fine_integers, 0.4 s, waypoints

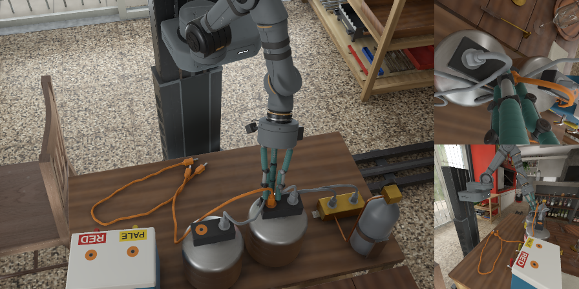R 637 -29 258, 49 -25 -84, 75 -37 55, 21. Base. Camera 1185 -430 1265, -58 25 -77, 39 92 1
63652,-2889,25774,22206,13786,4004,2080,0,0,0

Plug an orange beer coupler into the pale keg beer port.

63969,-3130,24348,22201,13925,3843,0,1,0,-1
